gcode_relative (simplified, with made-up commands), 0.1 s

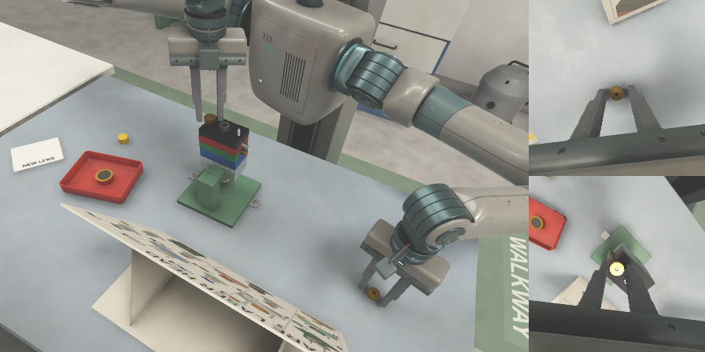R 431 64 1071, 0 0 -100, -80 60 0, 31. L 391 504 871, 0 0 -100, 3 -100 0, 40. Camera 791 497 1495, -54 -41 -73, -68 73 9

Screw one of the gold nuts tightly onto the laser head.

T1 G91 G1 X0.4 Y0.0 Z0.1 A0.0 B-0.1 C3.8 S30.5
